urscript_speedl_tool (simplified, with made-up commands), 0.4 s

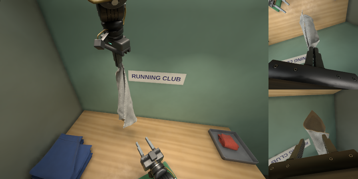R 47 574 296, -45 0 89, -89 0 -45, 54. L -71 158 436, 0 95 31, -79 -19 59, 4. Base. Head 0 34. Camera 1660, 0 57 82, 100 0 0

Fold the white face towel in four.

right: speedl(in_tool([-0.041, 0.017, 0.009, 0.15, 0.00, 0.00]), a=5)
right: rq_move(123)
left: speedl(in_tool([0.001, 0.001, 0.000, 0.01, 0.00, -0.42]), a=5)
left: rq_move(243)
set_base([0.000, 0.000, 0.000])
set_head([0.00, 0.00])
